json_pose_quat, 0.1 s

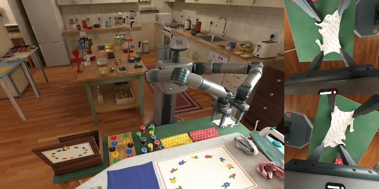R 555 112 813, 0 1 -100, 99 12 0, 65. L 562 254 813, 0 -2 -100, -100 -4 0, 70. Base. Camera 1226 -654 1633, -81 23 -54, 29 96 -3
{"right": {"position": [0.555, 0.112, 0.813], "rotation": [0.004, -0.661, -0.750, -0.006], "gripper": 0.065}, "left": {"position": [0.562, 0.254, 0.813], "rotation": [0.005, 0.720, -0.693, 0.007], "gripper": 0.070}, "base": [0.000, 0.000, 0.000]}

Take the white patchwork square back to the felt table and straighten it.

{"right": {"position": [0.554, 0.107, 0.808], "rotation": [0.000, -0.674, -0.739, -0.004], "gripper": 0.068}, "left": {"position": [0.561, 0.258, 0.808], "rotation": [0.001, 0.718, -0.696, 0.003], "gripper": 0.072}}
